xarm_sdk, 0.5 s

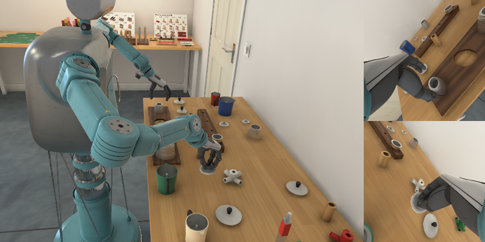R 480 -282 921, 0 -1 -100, 95 32 0, 3, tips 15 37 124, 22 54 125, 4 56 125. L 351 378 898, 0 0 -100, -98 22 0, 74, tips 15 -2 124, 21 -91 126, 4 -91 125. Base. Camera 242 -1055 1532, 15 87 -48, 99 -14 5
right.set_servo_cartesian([479.8, -281.9, 921.0, -179.8, 0.5, 108.9])
right.set_gripper_position(23)
right.move_thumb(15.3, 37.2, 124.3)
right.move_index(21.5, 54.0, 125.0)
right.move_middle(3.7, 55.6, 125.3)
left.set_servo_cartesian([351.4, 378.4, 898.5, 179.8, 0.0, -102.4])
left.set_gripper_position(653)
left.move_thumb(15.1, -2.2, 124.5)
left.move_index(21.4, -91.0, 125.7)
left.move_middle(4.2, -91.0, 125.4)
base.move(0.0, 0.0, 0.0)

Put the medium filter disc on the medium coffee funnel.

right.set_servo_cartesian([439.2, -163.9, 925.3, -179.9, 0.1, 126.9])
right.set_gripper_position(0)
right.move_thumb(15.3, 44.8, 121.8)
right.move_index(20.7, 50.7, 123.6)
right.move_middle(4.5, 50.3, 123.4)
left.set_gripper_position(657)
left.move_thumb(15.2, -1.6, 124.5)
left.move_index(21.3, -91.2, 125.6)
left.move_middle(4.3, -91.3, 125.4)
base.move(-0.1, 0.1, 0.0)
